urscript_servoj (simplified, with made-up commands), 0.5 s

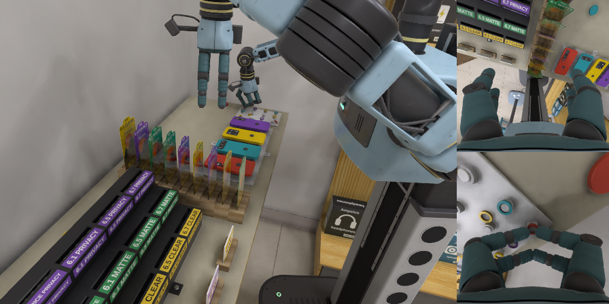R joints 80 99 -105 84 -93 73 -132, 280 -636 13, -15 -8 -98, 48 -88 0, 6, tips 19 -11 109, 19 11 109, -19 5 107, -19 -6 107. L joints 122 18 -94 87 -60 98 -20, 428 20 336, 0 0 -100, 0 -100 0, 112, tips 19 66 131, 19 -66 131, -19 -66 131, -19 66 131. Torso joints 671. Base. Camera 417 627 568, -4 -85 -53, -100 1 7
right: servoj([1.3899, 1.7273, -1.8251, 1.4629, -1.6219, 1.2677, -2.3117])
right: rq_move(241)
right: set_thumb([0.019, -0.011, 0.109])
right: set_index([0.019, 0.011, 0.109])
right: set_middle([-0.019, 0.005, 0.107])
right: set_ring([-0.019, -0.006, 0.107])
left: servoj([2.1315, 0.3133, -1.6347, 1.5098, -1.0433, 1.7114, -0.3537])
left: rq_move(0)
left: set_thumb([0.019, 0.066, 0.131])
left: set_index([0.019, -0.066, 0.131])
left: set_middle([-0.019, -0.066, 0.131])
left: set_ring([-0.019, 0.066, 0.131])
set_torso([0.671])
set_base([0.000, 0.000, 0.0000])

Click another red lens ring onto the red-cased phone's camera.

right: servoj([1.5179, 1.8032, -1.7639, 1.7616, -1.6993, 1.4783, -2.0962])
right: rq_move(255)
right: set_thumb([0.019, -0.005, 0.105])
right: set_index([0.019, 0.000, 0.102])
right: set_middle([-0.019, 0.000, 0.103])
right: set_ring([-0.019, -0.001, 0.103])
left: servoj([2.1302, 0.3140, -1.6344, 1.5098, -1.0444, 1.7115, -0.3544])
set_base([0.000, 0.000, -0.0005])
